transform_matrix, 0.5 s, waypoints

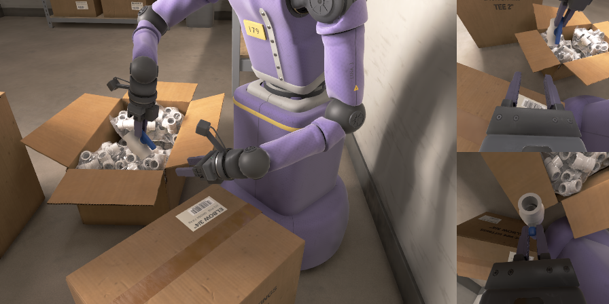R 373 -201 439, 10 -19 -98, -89 -45 -1, 11. L 366 4 433, 35 -86 -36, -93 -38 -1, 38. Camera 720 566 913, -54 -63 -56, -76 65 0
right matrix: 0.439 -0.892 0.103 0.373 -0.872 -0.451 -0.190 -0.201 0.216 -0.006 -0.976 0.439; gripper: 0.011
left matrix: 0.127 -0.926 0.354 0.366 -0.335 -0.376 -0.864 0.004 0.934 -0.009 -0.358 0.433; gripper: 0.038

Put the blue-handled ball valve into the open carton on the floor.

right matrix: 0.539 -0.833 0.127 0.307 -0.811 -0.554 -0.187 -0.299 0.226 -0.002 -0.974 0.426; gripper: 0.000
left matrix: 0.127 -0.926 0.355 0.363 -0.331 -0.377 -0.865 0.010 0.935 -0.008 -0.355 0.436
